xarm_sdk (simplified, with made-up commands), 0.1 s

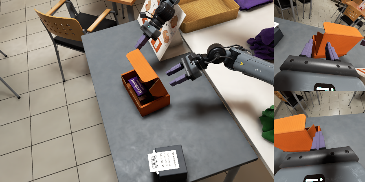R 428 -341 193, 81 2 -58, -2 -100 -7, 0. L 426 -68 210, 82 -33 -47, -32 -94 12, 44. Base. Camera 836 515 1052, -24 -57 -79, -85 51 -11
right.set_servo_cartesian([428.1, -340.8, 193.2, -173.4, -54.3, -6.4])
right.set_gripper_position(0)
left.set_servo_cartesian([425.7, -67.6, 209.9, 165.8, -61.1, -6.2])
left.set_gripper_position(399)
base.move(0.0, 0.0, 0.0)

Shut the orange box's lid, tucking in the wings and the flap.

right.set_servo_cartesian([427.5, -340.9, 193.2, -174.2, -54.5, -6.3])
left.set_servo_cartesian([434.1, -92.1, 202.1, 166.0, -61.7, -6.4])
left.set_gripper_position(539)
